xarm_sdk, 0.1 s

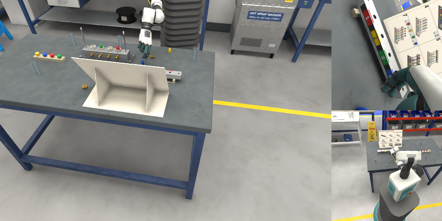R 634 -381 927, 1 -35 -94, 100 6 -2, 46, tips 15 18 125, 24 78 126, 6 79 125, -10 40 66, -22 39 60. Base. Camera 1848 -468 1663, -69 13 -71, 18 98 1
arm.set_servo_cartesian([634.1, -380.7, 927.0, -179.1, 20.7, 93.6])
arm.set_gripper_position(405)
arm.move_thumb(14.9, 17.9, 124.6)
arm.move_index(23.6, 78.4, 125.6)
arm.move_middle(6.1, 78.9, 125.5)
arm.move_ring(-10.0, 40.1, 65.7)
arm.move_little(-21.6, 38.7, 59.6)
base.move(0.0, 0.0, 0.0)

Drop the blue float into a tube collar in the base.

arm.set_servo_cartesian([631.0, -389.8, 909.2, -179.7, 13.7, 90.9])
arm.set_gripper_position(243)
arm.move_thumb(14.9, 26.9, 124.6)
arm.move_index(23.6, 66.4, 125.6)
arm.move_middle(6.1, 66.9, 125.5)
arm.move_ring(-10.0, 40.1, 65.9)
arm.move_little(-21.4, 38.7, 59.6)
base.move(0.1, 0.0, 0.0)
